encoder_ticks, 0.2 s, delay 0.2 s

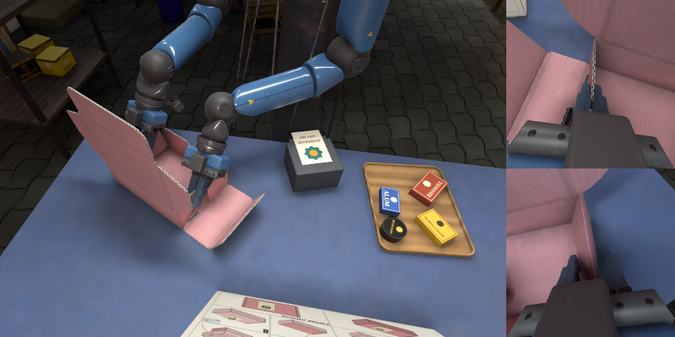R joints -18 -9 100 -10 -60 18, 482 -117 44, 54 2 -84, 4 -100 0, 40. L joints -29 -7 92 -34 -55 52, 495 102 33, 67 16 -73, 20 -98 -3, 6. Torso joints 741. Base. Camera 722 451 638, -50 -39 -77, -63 78 2
1842,1949,3187,1940,1361,2257,40,1718,1971,3090,1659,1418,2643,6,741,0,0,2048

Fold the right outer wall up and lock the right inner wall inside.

1857,1962,3137,1944,1395,2247,20,1723,1971,3048,1631,1471,2690,0,740,0,0,2048
